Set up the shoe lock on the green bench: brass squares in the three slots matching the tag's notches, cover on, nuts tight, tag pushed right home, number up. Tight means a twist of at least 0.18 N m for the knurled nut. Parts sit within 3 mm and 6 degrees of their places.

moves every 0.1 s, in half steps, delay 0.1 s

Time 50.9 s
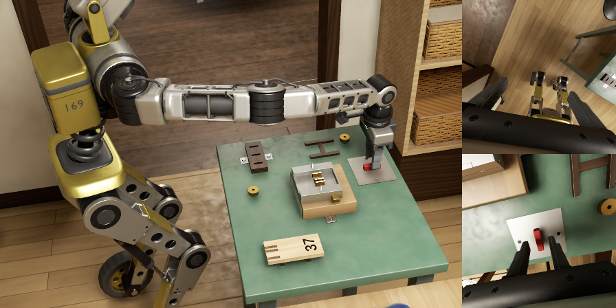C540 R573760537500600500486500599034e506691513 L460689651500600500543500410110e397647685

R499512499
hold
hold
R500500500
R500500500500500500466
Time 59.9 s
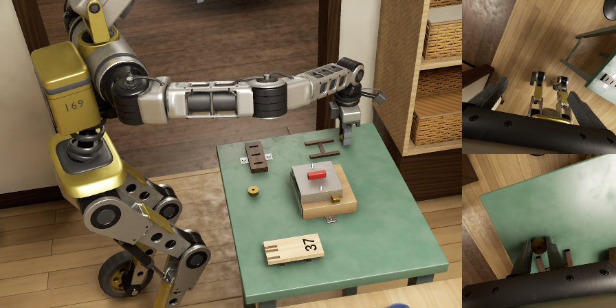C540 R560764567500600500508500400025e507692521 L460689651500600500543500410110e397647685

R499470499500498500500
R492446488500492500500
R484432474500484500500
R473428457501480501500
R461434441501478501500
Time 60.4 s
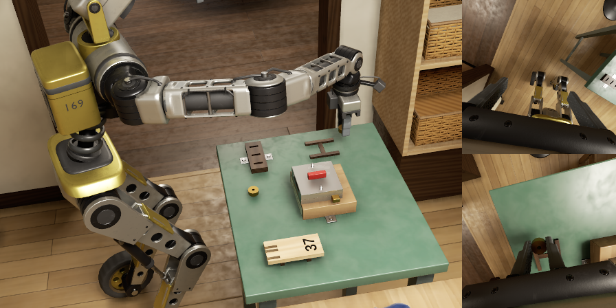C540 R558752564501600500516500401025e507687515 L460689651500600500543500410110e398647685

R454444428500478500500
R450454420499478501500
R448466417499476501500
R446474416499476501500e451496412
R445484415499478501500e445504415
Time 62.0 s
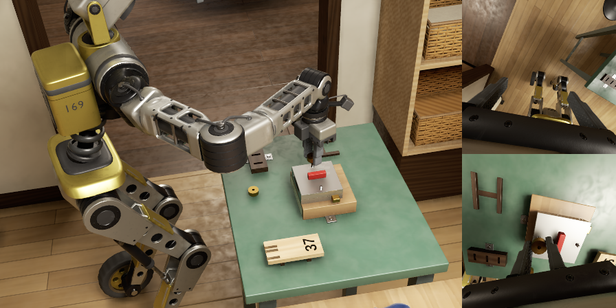C540 R533743525500600500552500415025e484686473 L460689651500600500543500410110e397647685

R501510501
R500512500
R500512500
R500510500
R500508500
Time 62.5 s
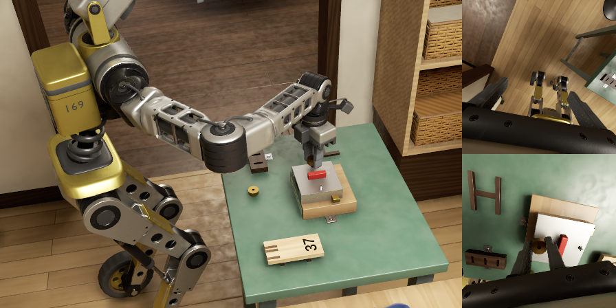C540 R533746525500600500552500415025e484686473 L460689651500600500543500410110e398647685

hold
hold
R500502500500546500500
R500502500500590500500
R500502500500608500500
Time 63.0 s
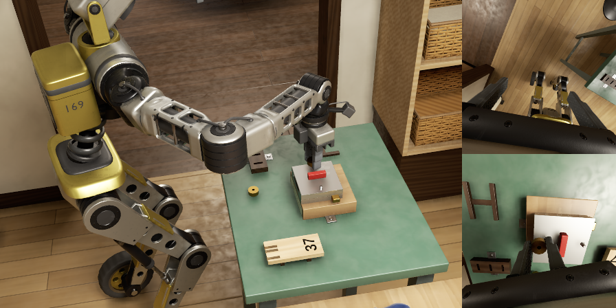C540 R533747525500600500532500405025e484686473 L460689651500600500543500410110e398647685

R500502500500610500500
R500502500500610500500
R500502500500610500500e500496500
R500502500500610500500
R500502503500608500500
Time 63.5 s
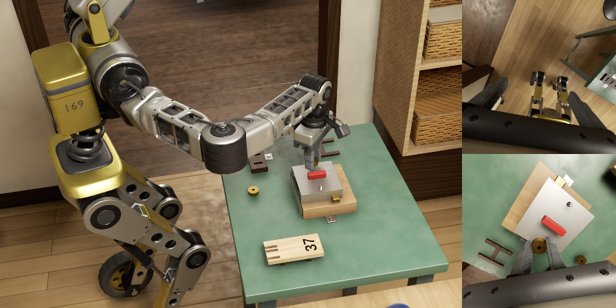C540 R533747525500600500437500423025e484687473 L460689651500600500543500410110e398647685

R500502503500610500500
R500502503500610500500e500498500
R501502501500610500500
R501502501500608500500
R501502501500608500500
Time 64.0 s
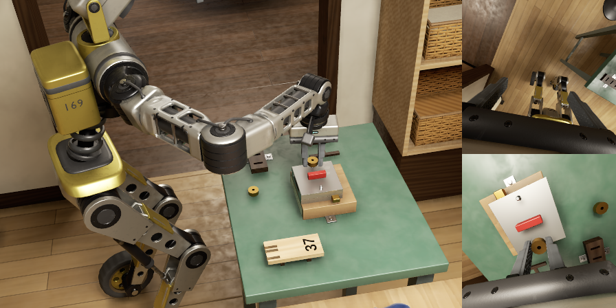C540 R533747525500600500401500513025e484686473 L460689651500600500543500410110e398647685

R501502501500610500500e501496501
R501502501500610500500
R503502503500610500500
R503502503500610500500
R503502503500610500500
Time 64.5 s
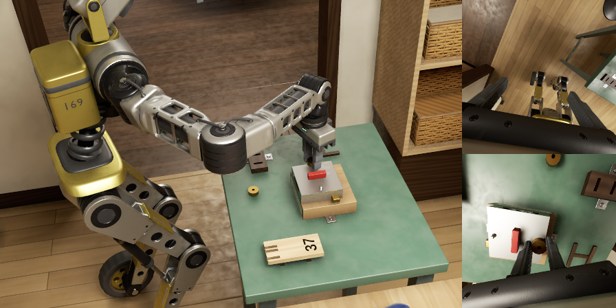C540 R533747525500600500459500591025e484686473 L460689651500600500543500410110e397646685

R503502500500608500500e500492503
R503502500500608500500
R503502500500610500500
R503502500500610500500
R503502500500610500500
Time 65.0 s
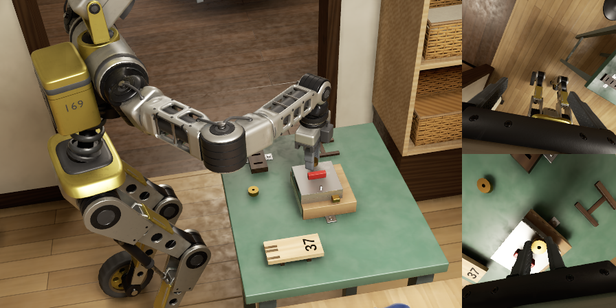C540 R533747525500600500555500583025e484686473 L460689651500600500543500410110e397647685

R503502500500610500500
R503502500500610500500
R501502499500610500500e501496501
R501502499500610500500
R501502499500602500500
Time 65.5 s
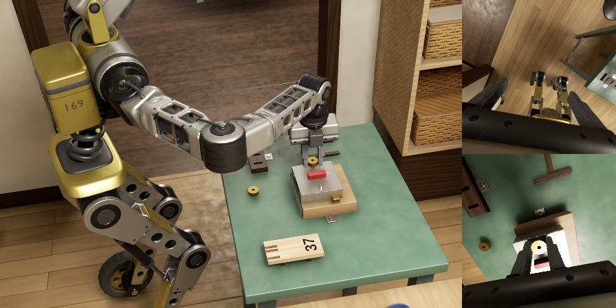C540 R533747526500600500600500497025e484686473 L460689651500600500543500410110e397647685

R501502499500564500500
R501502499500524500500
hold
hold
R500502500500454500510
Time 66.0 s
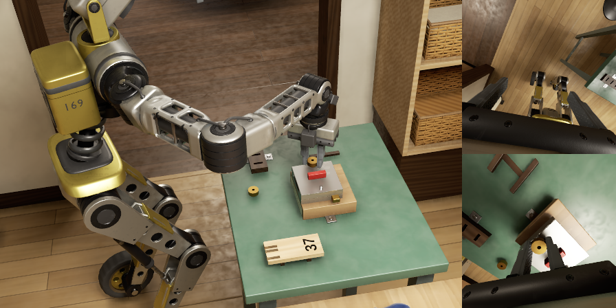C540 R533747526500600500591500459025e484686473 L460689651500600500543500410110e397647685

R500502500500408500508
R500500500500390500500e501498501
R500498500500390500500
R501500501500390500500
R500500500500390500500
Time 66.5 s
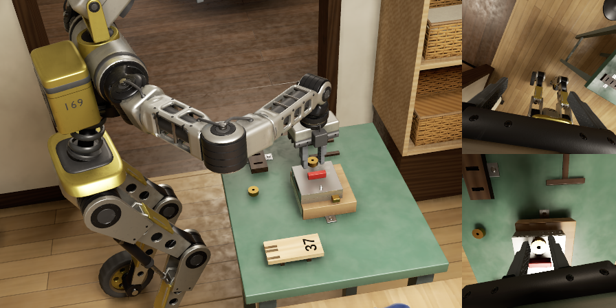C540 R533747525500600500591500541033e484686473 L460689651500600500543500410110e397646685

R500500500500388500500e499494501
R500500500500388500500
R500498500500390500500
R500500500500390500500
R500500500500388500500
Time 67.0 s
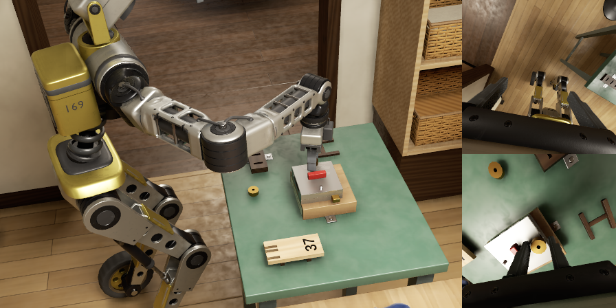C540 R533747525500600500512500599033e484686473 L460689651500600500543500410110e397647685

R500500500500388500500
R500500500500390500500e499496499
R500500500500390500500
R500500500500390500500
R500502500500390500500
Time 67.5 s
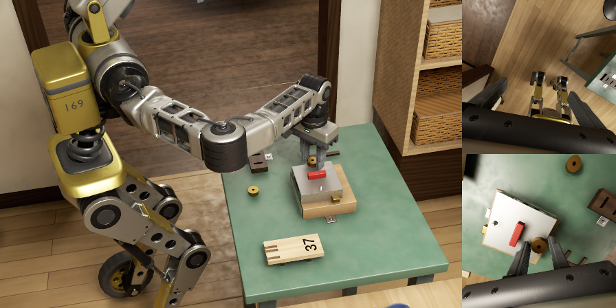C540 R533747525500600500421500562033e484686473 L460689651500600500543500410110e398647685

R500500500501388501500
R500500500501388501500e500498500
R500500500500390500500
R500500500500390500500
R500500500500390500500
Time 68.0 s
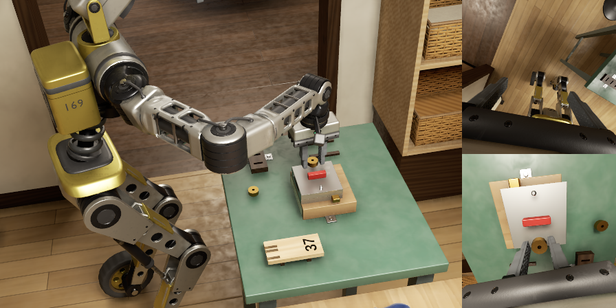C540 R533747526500600500407500464033e484686473 L460689651500600500543500410110e397647685

R500500500500390500500
R500500500500388500500e500498500
R500500500500388500500
R500500500500390500500
R500500500500390500500
